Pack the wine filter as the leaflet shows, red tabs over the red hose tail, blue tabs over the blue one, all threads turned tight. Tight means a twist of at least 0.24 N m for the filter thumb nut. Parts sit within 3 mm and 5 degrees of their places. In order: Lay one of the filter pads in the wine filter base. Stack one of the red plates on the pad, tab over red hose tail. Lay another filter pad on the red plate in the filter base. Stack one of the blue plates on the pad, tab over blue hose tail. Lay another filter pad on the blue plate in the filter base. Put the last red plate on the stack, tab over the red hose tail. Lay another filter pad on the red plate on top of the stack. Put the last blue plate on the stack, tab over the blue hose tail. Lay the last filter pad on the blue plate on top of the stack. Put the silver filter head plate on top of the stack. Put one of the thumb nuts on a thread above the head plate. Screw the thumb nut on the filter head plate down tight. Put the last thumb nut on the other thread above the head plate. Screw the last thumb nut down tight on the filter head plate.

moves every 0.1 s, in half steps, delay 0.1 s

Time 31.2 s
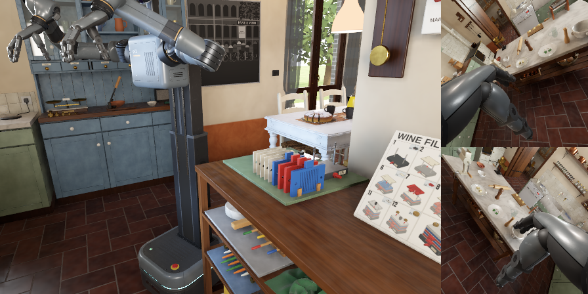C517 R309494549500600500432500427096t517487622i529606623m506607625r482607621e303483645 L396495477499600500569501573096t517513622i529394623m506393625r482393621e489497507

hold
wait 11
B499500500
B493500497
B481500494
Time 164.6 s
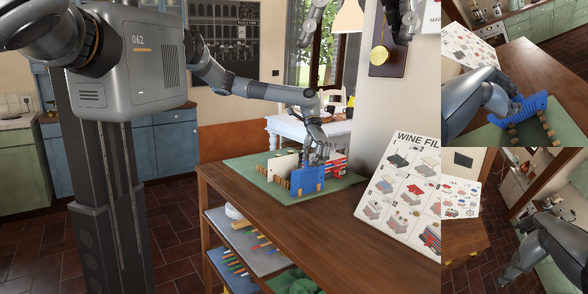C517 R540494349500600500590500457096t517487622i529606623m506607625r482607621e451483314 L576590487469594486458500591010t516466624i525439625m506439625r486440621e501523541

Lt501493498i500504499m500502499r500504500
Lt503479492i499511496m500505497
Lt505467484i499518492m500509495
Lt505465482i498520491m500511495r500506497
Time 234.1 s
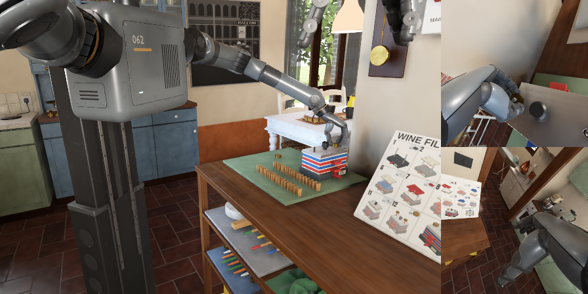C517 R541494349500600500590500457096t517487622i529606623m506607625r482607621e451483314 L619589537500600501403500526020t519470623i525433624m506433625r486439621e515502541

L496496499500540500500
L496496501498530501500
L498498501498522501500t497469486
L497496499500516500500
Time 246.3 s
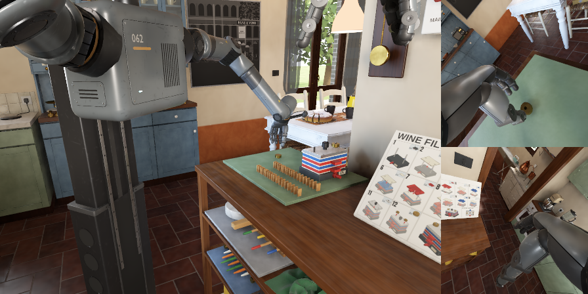C517 R540494349500600500590500457096t517487622i529606623m506607625r482607621e450482313 L571602583498600495517496401046t517485624i526421625m506422625r485422621e506493548

L492530496508460498500
L496518499504476499500
hold
L500500500500498500500
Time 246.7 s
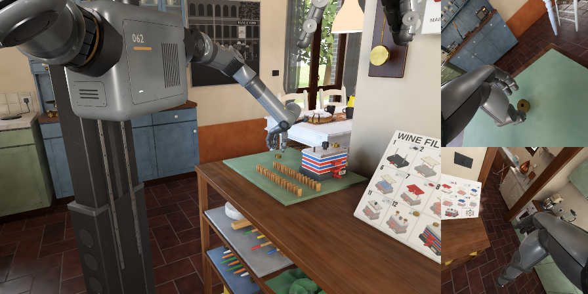C517 R540494349500600500590500457096t517487622i529606623m506607625r482607621e450482313 L569608583500600500541500409046t517485624i526422625m506422625r485422621e509503545

hold
hold
L499512498
L498526494
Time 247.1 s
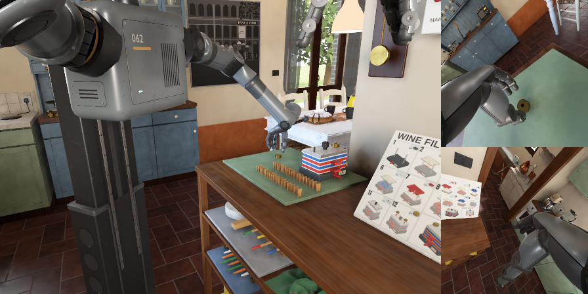C517 R540494349500600500590500457096t517487622i529606623m506607625r482607621e450482313 L569608583500600500541500409046t517485624i526422625m506422625r485422621e509504545

L498528494
L499524498
L500522500
L499522498
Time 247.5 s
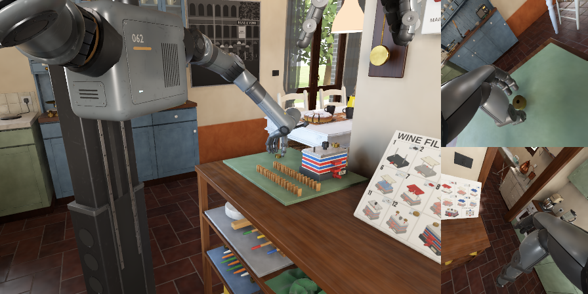C517 R540494349500600500590500457096t517487622i529606623m506607625r482607621e450482313 L569614582500600499541500409046t517485624i526422625m506422625r485422621e509509543

L500512500
hold
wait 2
Lt500494500i499505500m500505500r500505500
hold
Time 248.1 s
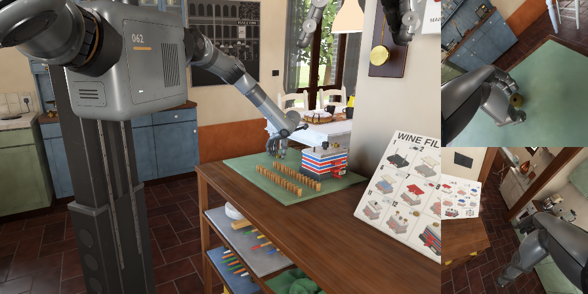C517 R540494349500600500590500457096t517487622i529606623m506607625r482607621e450482313 L569616582500600499541500409046t517485624i526422625m506422625r485422621e510511542

Lt500494500i499505500m500505500r500505500
Lt500496500i499506500m500505500r500505500
L500500500t500496500i499506500m500505500r500505500
Lt500496500i499506500m500505500r500505500
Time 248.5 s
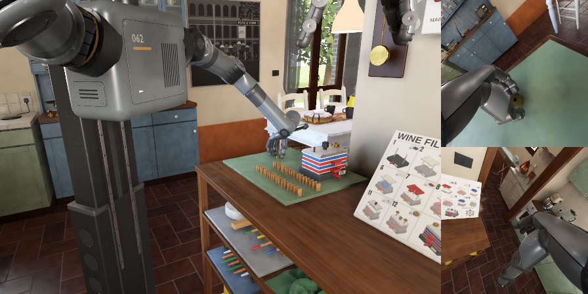C517 R540494349500600500590500457096t517487622i529606623m506607625r482607621e450482313 L569616582500600500541500409034t517478624i526427625m506427625r485427621e510511542

L500500500t500496500i499506500m500505500r500505500
Lt500496500i499507500m500505500r500505500
Lt500501500i500501500m500505500r500505500
Lt501492498i500505498m500501499r501506500
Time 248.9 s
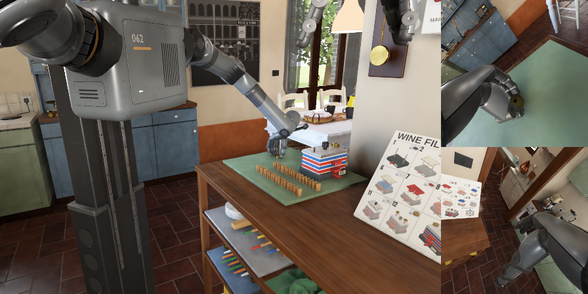C517 R540494349500600500590500457096t517487622i529606623m506607625r482607621e450482313 L569616582500600500541500409026t517476624i525433625m506433625r486434621e510512542

Lt502477493i499512496m500504498
Lt503471490i499515495m500505497
Lt503474491i499515495m500507497
Lt504474491i499517494m500508497r500501500
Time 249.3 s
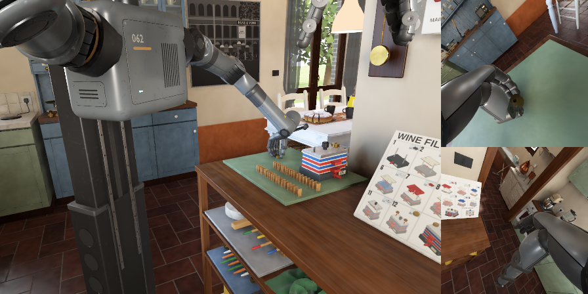C517 R540494349500600500590500457096t517487622i529606623m506607625r482607621e450482313 L569616582500600499541500409023t516473623i525434625m506433625r486439621e510512542

Li499518494m500509497
L500500500t505474491i498519494
Lt505473491m500510497
Lt505472490
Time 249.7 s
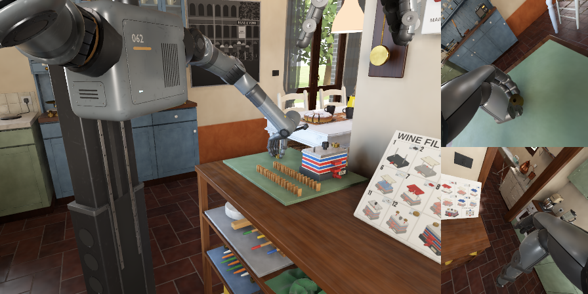C517 R540494349500600500590500457096t517487622i529606623m506607625r482607621e450482313 L569616582500600500541500409022t515472623i525434625m506433624r486440621e510512542

L500492500i498520493
L500474500t505471489m500510496
L501450489500502500500t506470489e500446519
L504426467501506502500i498521493
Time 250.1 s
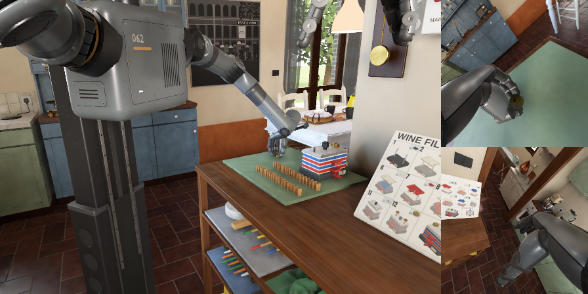C517 R540494349500600500590500457096t517487622i529606623m506607625r482607621e450482313 L569614582500600500541500409022t516472623i525434625m506434625r486440621e509509543

L513418440501510504500t506466486i498523491m500511495
L523424411500512506500
L530436394499510504500
L537444390499506503500
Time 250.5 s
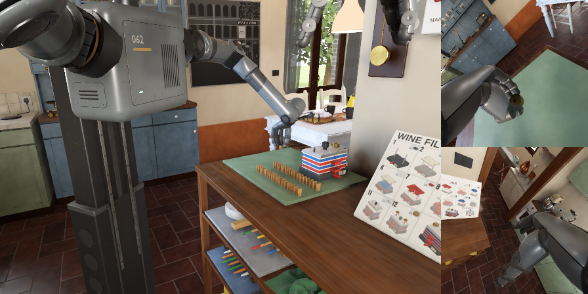C517 R540494349500600500590500457096t517487622i529606623m506607625r482607621e451483314 L572598570498600500535501406022t516472623i525434625m506434624r486440621e509495546

L545452388
L547458387498498501500
L549460388499492498500
L550464392499488496500
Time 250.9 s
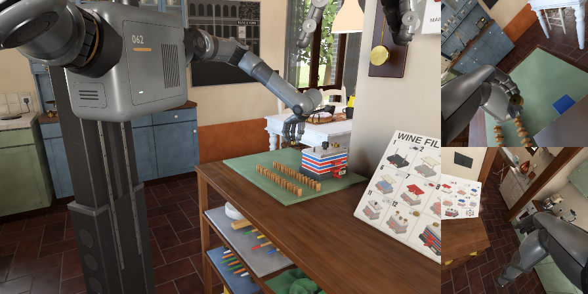C517 R540494349500600500590500457096t517487622i529606623m506607625r482607621e451483314 L580587546497600500533501406022t516472623i525434625m506434624r486440621e514495543

L546474406499486496500
L537484430501488496500
L522494457501492497500
L510498484
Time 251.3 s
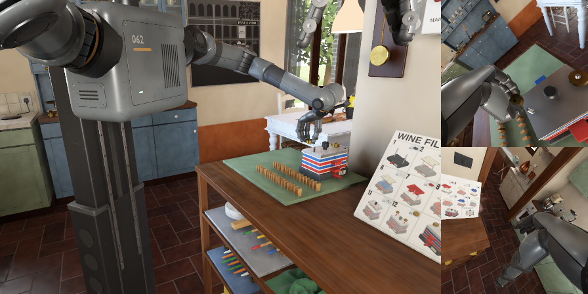C517 R540494349500600500590500457096t517487622i529606623m506607625r482607621e451483314 L590581526500600500542500409022t516472623i525434625m506434624r486440621e522503536

R499498503 L500500500
L497500503
hold
L501498497
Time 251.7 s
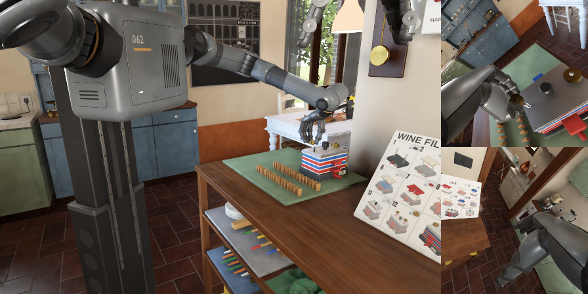C517 R540494349500600500590500457096t517487622i529606623m506607625r482607621e451483314 L591581524501600501543500410022t516472623i525434625m506434624r486440621e523505534

L501500497t507466486
L504502499498500501500
L506502500
L508502500498502501500
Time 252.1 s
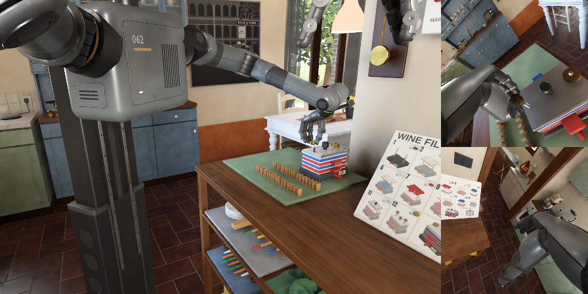C517 R541494349500600500590500457096t517487622i529606623m506607625r482607621e451483314 L591581524500600500543500410022t517472623i525434625m506434624r486440621e523505534

L508504500
L506506500
L504508499
L502510499
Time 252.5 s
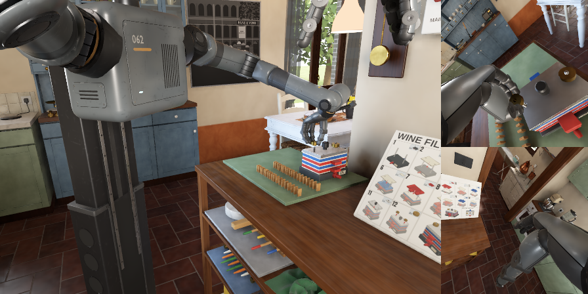C517 R540494349500600500590500457096t517487622i529606623m506607625r482607621e451483314 L593582524500600499543499410022t517472623i525434625m506434624r486440621e524506533

L500510500
L498510501
L498510501
L500510500
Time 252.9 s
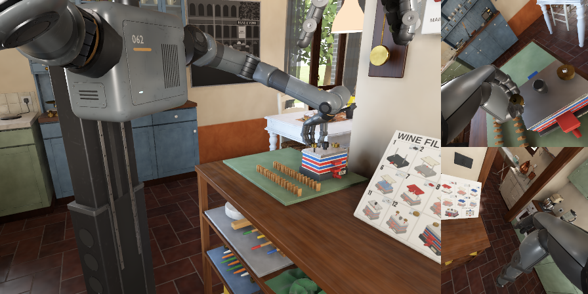C517 R540494349500600500590500457096t517487622i529606623m506607625r482607621e451483314 L593585524500600499542499409022t517472623i525434625m506434624r486440621e524507532

L500510500
L500508500
L500508500e505500496
L500510500e503498497
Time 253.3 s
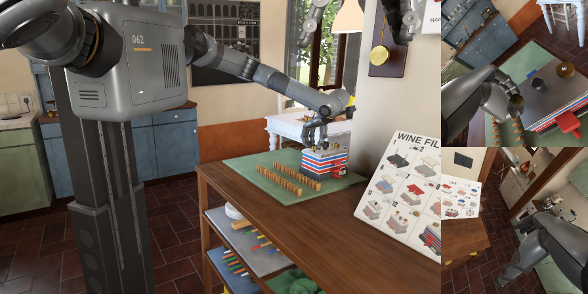C517 R540494349500600500590500457096t517487622i529606623m506607625r482607621e451483314 L593587524500600499543499409022t517472623i525434625m506434624r486440621e524509531

L500508500
L500500500
hold
hold
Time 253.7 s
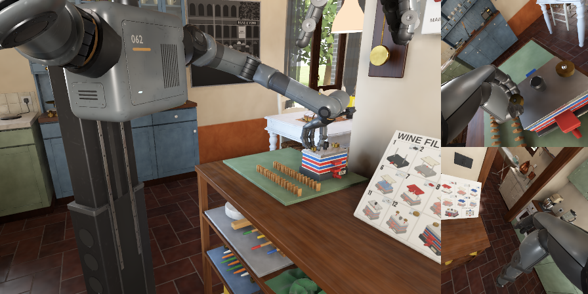C517 R540494349500600500590500457096t517487622i529606623m506607625r482607621e451483314 L593588524500600499542499409022t517472623i525434625m506434624r486440621e525508531

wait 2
L500500500
Lt505470489i498520493m500509497
Lt502487497i499509498m500504499
Lt500501500i500499500m500499500
Lt500501500i500499500r500499500
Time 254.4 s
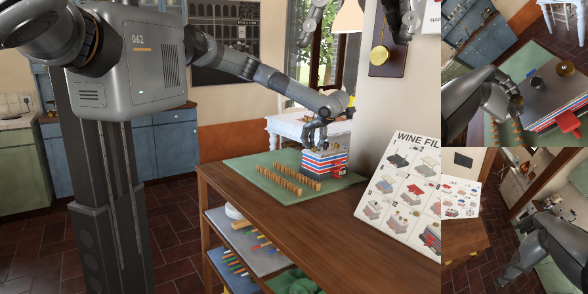C517 R540494349500600500590500457096t517487622i529606623m506607625r482607621e451483314 L593588524500600499543499409023t517473623i525434625m506434624r486440621e525508531

Lt500501500i500498500m500498500r500497500
Lt500501500i500498500m500498500r500496500
Lt500504500i500496500m500496500r499494500
Lt500504500m500495500r499491500
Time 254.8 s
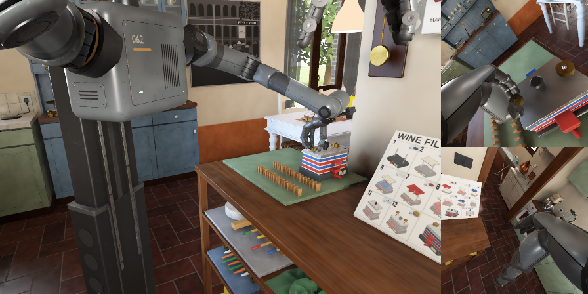C517 R540494349500600500590500457096t517487622i529606623m506607625r482607621e451483314 L593588524500600499543499409028t517475623i526431625m506431624r486437621e525508531

Lt500503500i500498499
Lt500501500m500499500
Lt500499500i500501500m500501500
Lm500502500
hold
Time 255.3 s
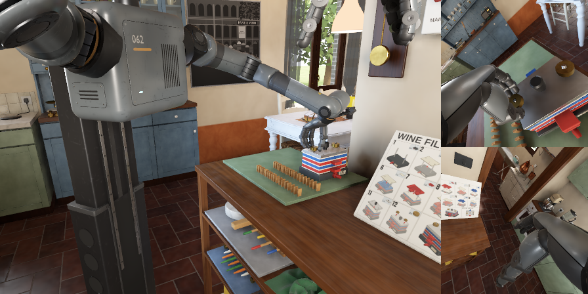C517 R540494349500600500590500457096t517487622i529606623m506607625r482607621e451483314 L593588524500600499543499409033t517478623i526429625m506428624r485429621e525508531

hold
L497498499
L485498484
L470500465
L508502485
L565500522i500504499
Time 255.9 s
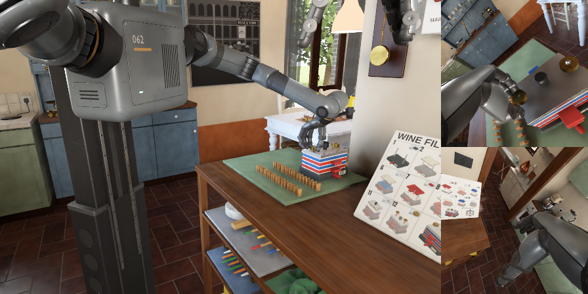C517 R541494349500600500590500457096t517487622i529606623m506607625r482607621e451483314 L590588521500600499543499410034t517478623i526425626m506429624r485429621e524508532

L564498545i499506499
L519500547
L457502517i500501500
L411498477i500499500
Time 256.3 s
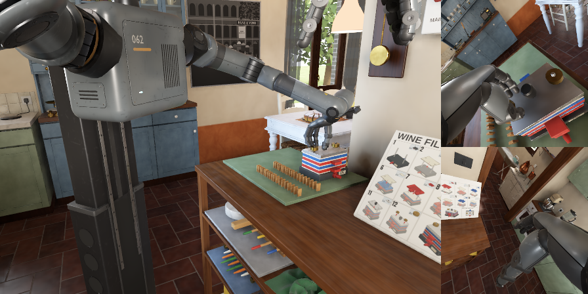C517 R541494349500600500590500457096t517487622i529606623m506607625r482607621e451483314 L599588527499600499543499410032t517478623i526430625m506428625r485429621e527510528

L431496454
L479498452
L548500479501500502500
L593504522e547522442
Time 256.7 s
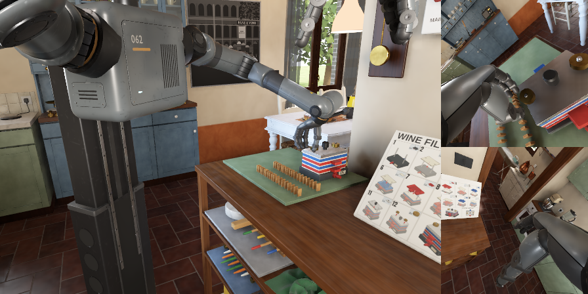C517 R539494349500600500590500457096t517487622i529606623m506607625r482607621e451483314 L587588521501600499542499409033t517478624i526429625m506429625r485429621e522508534

L573504546
L520500550
L452500519
L407496477
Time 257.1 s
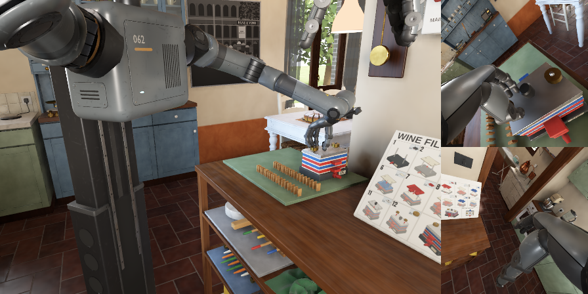C517 R541495349499600500590500457096t517487622i529606623m506607625r482607621e451483314 L599589528499600499543500410033t517478624i526429625m506428625r485428621e527510528

L430496450
L483498451
L550500480
L591504524
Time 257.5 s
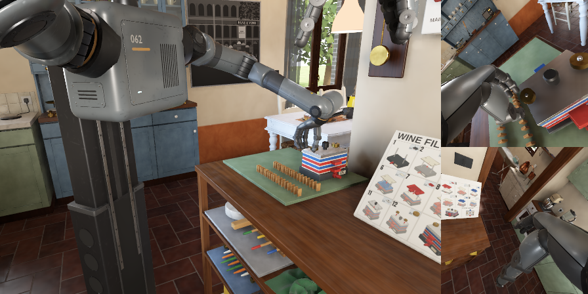C517 R539494349500600500590500457096t517487622i529606623m506607625r482607621e451483314 L587588520500600500542500409033t517478624i526429625m506429625r485429621e522508534

L572502549
L517502549
L452500519e470472545
L409496476
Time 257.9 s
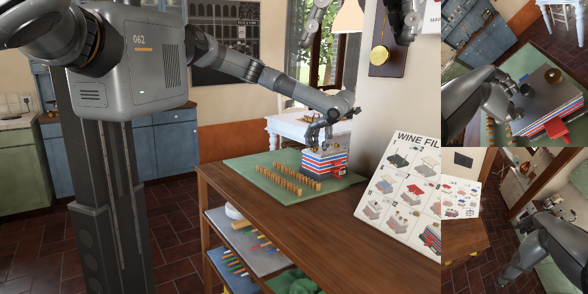C517 R541494349500600500590500457096t517487622i529606623m506607625r482607621e451483314 L599589528499600499543500410033t517478624i526429625m506428625r485428621e527511528

L430496450
L480500450t496493499
L550500480t499497500
L591504524t500499500
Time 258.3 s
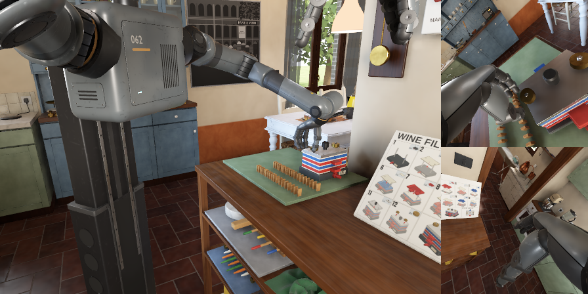C517 R539494349500600500590500457096t517487622i529606623m506607625r482607621e451483314 L587588520500600500542500409033t517478624i526429625m506429625r485429621e523507534

L572502549
L517500549
L453500519
L409496476e458466555
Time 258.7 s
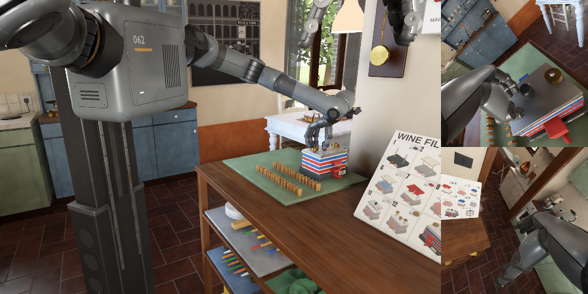C517 R541494349500600500590500457096t517487622i529606623m506607625r482607621e451483314 L599589528499600499543500410032t517477624i526429625m506428625r485428621e527510528

L431496452e479480527
L481500452t496494499
L548500481
L593504522t500499500
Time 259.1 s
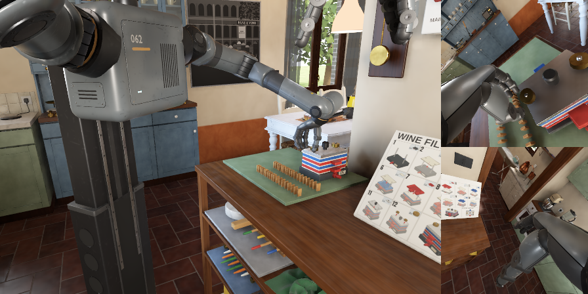C517 R539494349500600500590500457096t517487622i529606623m506607625r482607621e451483314 L587588520500600500542500409033t517478624i526429625m506429625r485429621e523507533

L580502530
L539500511
Lm500504499
Lr500506499
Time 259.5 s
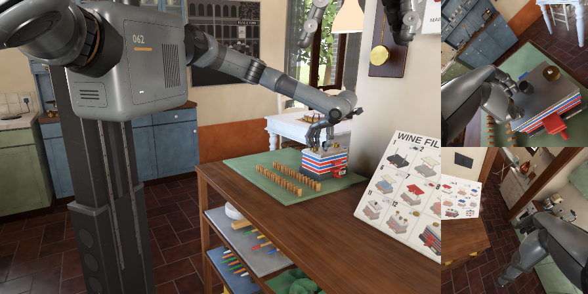C517 R541494349500600500590500457096t517487622i529606623m506607625r482607621e451483314 L600589525499600500543500410032t517477624i526429625m506428625r485424622e529511525

R497500497 L501500496r501507499
L496502514r501508499
L483502533r501508498
L446500515r501506498
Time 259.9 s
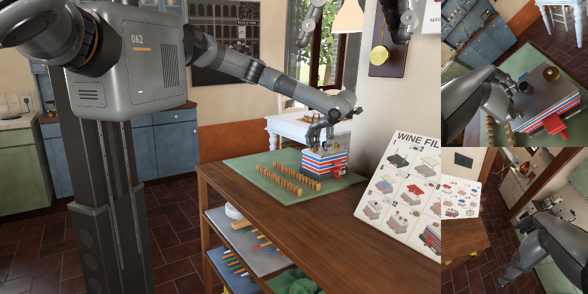C517 R540494349500600500590500457096t517487622i529606623m506607625r482607621e451483313 L600588525499600500542500409032t517477624i526429625m506429624r485427621e528511526

L409500478r500499500
L433498454e476478530
R494498502 L479500454t497495499r500497501
L547498483
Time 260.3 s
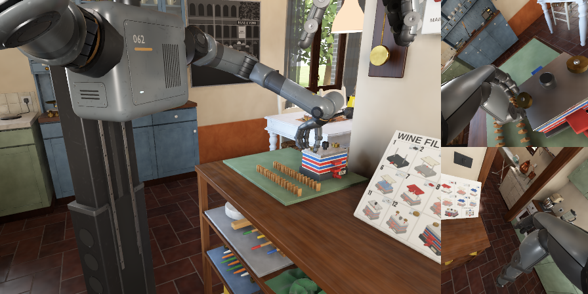C517 R540494349500600500590500457096t517487622i529606623m506607625r482607621e451483313 L587589523500600500542500409033t517479624i526429625m506429624r485430620e522507535

L589502523
R508502498 L572502545
L519502548
L453500519
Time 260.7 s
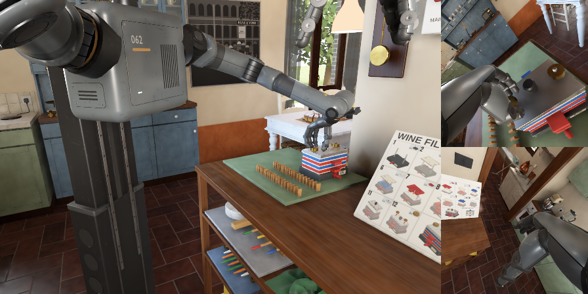C517 R540494349500600500590500457096t517487622i529606623m506607625r482607621e451483314 L599588525499600499543500410033t517477623i526428625m506427625r485428621e528511527

L409496476
L430496450
L481500452
L551500482
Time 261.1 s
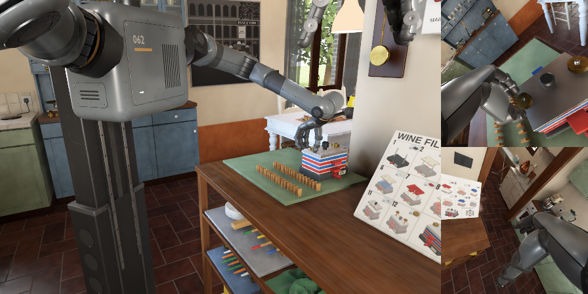C517 R540494349500600500590500457096t517487622i529606623m506607625r482607621e451483314 L587589523500600500542500409034t517480624i526429625m506429624r485429621e521507535

L591504524e544520445
L571502547
L517500549
L452500519
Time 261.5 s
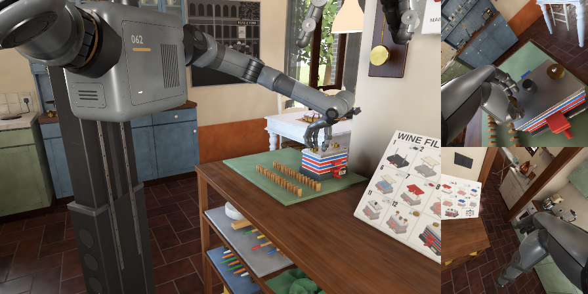C517 R541494349500600500590500457096t517487622i529606623m506607625r482607621e451483314 L599589525499600500543500410033t517478623i526428625m506427625r485428621e528511527

L409496476
L430496450
L481500452
L550500480
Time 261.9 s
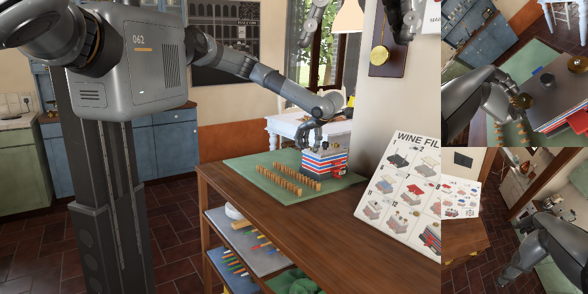C517 R540494349500600500590500457096t517487622i529606623m506607625r482607621e451483313 L587589523500600500542500409034t517480624i526429625m506429624r485429621e522507535

L593504523
L571502547
L517500549
L452500519e470472545
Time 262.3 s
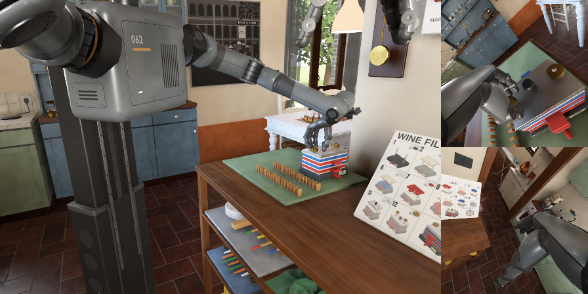C517 R541494349500600500590500457096t517487622i529606623m506607625r482607621e451483314 L599589525499600500543500410033t517478623i526428625m506427625r485428621e528511526

L409496476e459462557
L431496452
L481500452
L548500481
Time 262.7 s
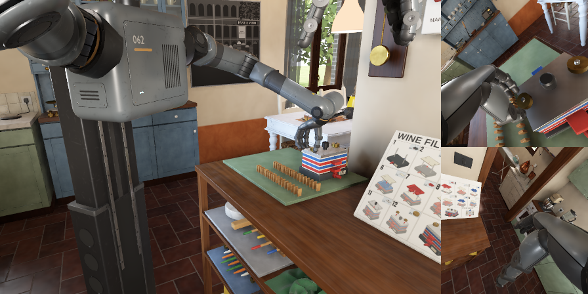C517 R540494349500600500590500457096t517487622i529606623m506607625r482607621e451483314 L587589523500600500542500409034t517480624i526429625m506429624r485429621e522506535

L591504524
R509504501 L571502547
L517502549
L453500519
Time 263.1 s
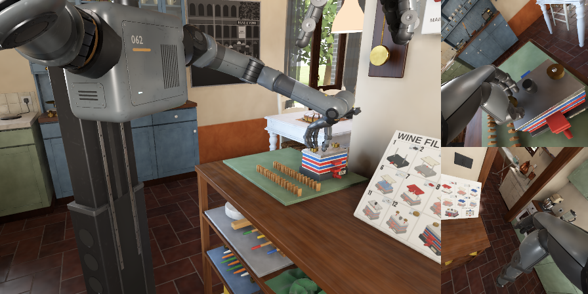C517 R541494349500600500590500457096t517487622i529606623m506607625r482607621e451483314 L599589525499600499543500410033t517478623i526428625m506427625r485428621e528511527

L409496476
L430496450
L480500450e508504491
L550500480
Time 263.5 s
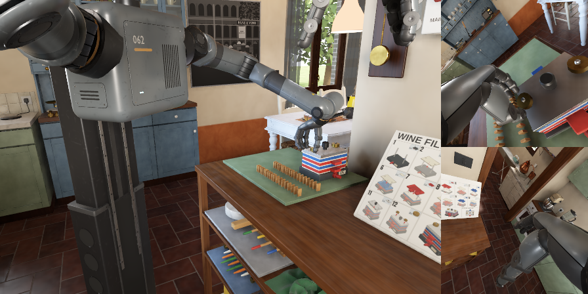C517 R540494349500600500590500457096t517487622i529606623m506607625r482607621e451483314 L587589523500600500542500409034t517480624i526429625m506429624r485429621e521507535

L593504523
L578502530
L539500511
hold
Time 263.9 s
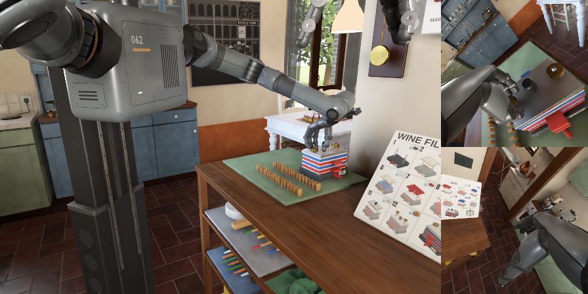C517 R541494349500600500590500457096t517487622i529606623m506607625r482607621e451483314 L599589524498600500543500410034t517478623i526428625m506426625r485426621e528511526

R495498497
Lr501506499
L493502513r501507499
L481502533r501508499
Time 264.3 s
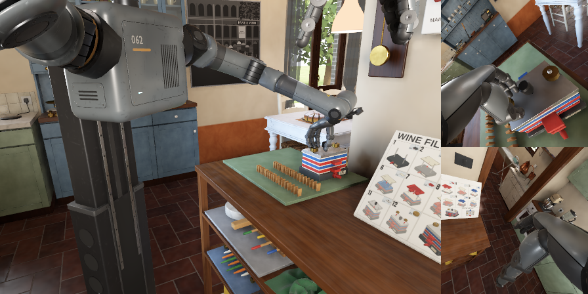C517 R540494349500600500590500457096t517487622i529606623m506607625r482607621e451483314 L600589524499600500542500409032t517477623i526429625m506429624r485424622e529512525

L447500517r501507499
L412500479r500501500
L433498452r500498500
R496498501 L479500452r500497500
